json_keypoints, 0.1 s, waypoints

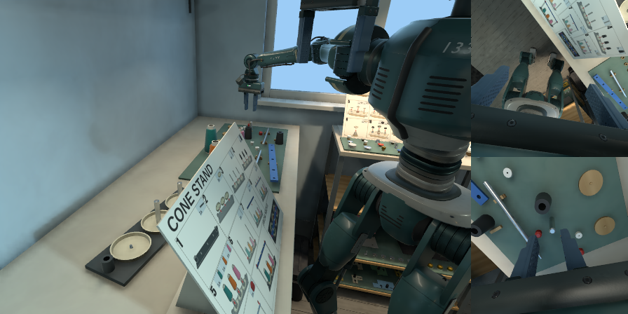R 79 -743 970, -2 0 -100, 60 -80 -1, 32. L 352 -9 1257, 0 0 -100, 0 -100 0, 110. Base. Camera 689 350 1295, -40 -81 -42, -90 43 3
{"right": {"points": [80.9, -742.7, 1090.3, 63.6, -722.4, 970.4, 94.5, -764.0, 970.2]}, "left": {"points": [351.6, -8.4, 1377.5, 351.7, -73.6, 1257.6, 351.6, 56.4, 1257.4]}, "base": [0.0, 0.0, 0.000]}

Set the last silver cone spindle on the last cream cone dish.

{"right": {"points": [67.0, -755.6, 1060.2, 47.0, -737.3, 940.5, 81.4, -776.0, 940.1]}, "left": {"points": [352.1, -8.7, 1377.2, 352.1, -73.8, 1257.2, 352.0, 56.2, 1257.1]}}
